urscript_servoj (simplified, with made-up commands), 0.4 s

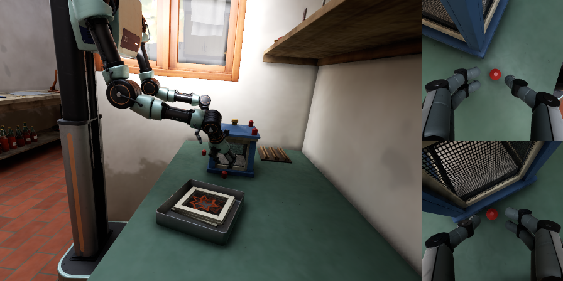R joints 13 1 68 31 -65 23, 551 -143 78, 30 45 -84, 84 -54 1, 38, tips 0 -28 146, 12 27 146, -12 27 147. L joints 8 5 76 34 -80 8, 475 168 78, 8 -47 -88, -97 -22 3, 37, tips 0 28 146, 12 -27 146, -12 -27 147. Torso joints 872. Base. Camera 441 -1026 437, 5 96 -28, 100 -3 7
right: servoj([0.2290, 0.0202, 1.1843, 0.5381, -1.1305, 0.4009])
right: rq_move(179)
right: set_thumb([0.000, -0.028, 0.146])
right: set_index([0.012, 0.027, 0.146])
right: set_middle([-0.012, 0.027, 0.147])
left: servoj([0.1402, 0.0926, 1.3206, 0.5870, -1.4046, 0.1386])
left: rq_move(180)
left: set_thumb([0.000, 0.028, 0.146])
left: set_index([0.012, -0.027, 0.146])
left: set_middle([-0.012, -0.027, 0.147])
set_torso([0.872])
set_base([0.000, 0.000, 0.0000])

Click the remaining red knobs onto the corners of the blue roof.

right: servoj([0.2497, 0.0149, 1.0928, 0.5649, -1.0737, 0.3579])
right: rq_move(178)
right: set_thumb([0.000, -0.028, 0.145])
left: servoj([0.1076, 0.0746, 1.3129, 0.5546, -1.3493, 0.1111])
left: set_index([0.012, -0.026, 0.146])
left: set_middle([-0.012, -0.027, 0.146])
set_base([0.000, 0.000, -0.0001])
